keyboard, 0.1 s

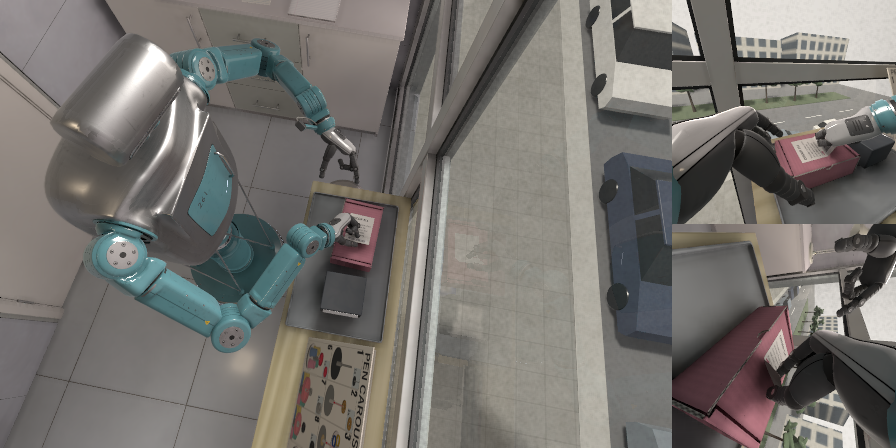R 89 992 310, 62 75 -23, 33 1 94, 7, tips 16 27 125, 19 55 125, 6 44 65. L 36 914 471, -7 71 -70, -97 12 22, 62, tips 15 6 124, 15 -99 125, 6 -43 74. Base. Camera 1082, 3 94 33, 100 -3 0

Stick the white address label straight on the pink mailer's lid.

R> a1 f2 s2 k3 q1 j2 z9 thumb -1 7 1 index -1 -9 1 middle 0 0 2 L> x1
